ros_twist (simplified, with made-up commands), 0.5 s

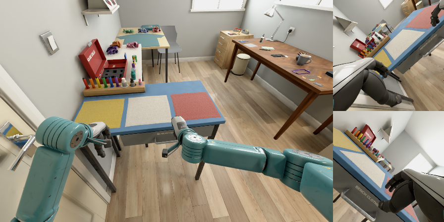R 545 -111 902, 45 -1 -90, 90 0 45, 38, tips 15 20 124, 21 74 126, 4 74 125. L 471 174 953, 0 0 -100, -100 0 0, 64, tips 15 -7 125, 21 -86 125, 4 -87 125. Base. Head -8 42. Camera 143 -12 1393, 73 -10 -67, -14 -99 0

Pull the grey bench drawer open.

right_twist: {linear: {x: -0.017, y: -0.004, z: -0.111}, angular: {x: 0.00, y: -0.58, z: 0.00}}
right_gripper: {position: 0.039}
right_thumb: {thumb_x: 0.000, thumb_y: 0.000, thumb_z: 0.000}
right_index: {index_x: 0.000, index_y: 0.001, index_z: 0.001}
right_middle: {middle_x: 0.000, middle_y: 0.000, middle_z: 0.000}
left_twist: {linear: {x: 0.000, y: 0.000, z: 0.000}, angular: {x: 0.00, y: 0.00, z: 0.00}}
left_gripper: {position: 0.064}
left_thumb: {thumb_x: 0.000, thumb_y: 0.000, thumb_z: 0.000}
left_index: {index_x: 0.000, index_y: 0.000, index_z: 0.000}
left_middle: {middle_x: 0.000, middle_y: 0.000, middle_z: 0.000}
cmd_vel: {linear: {x: 0.000, y: 0.000}, angular: {z: 0.000}}
head: {pan: 0.00, tilt: 0.00}
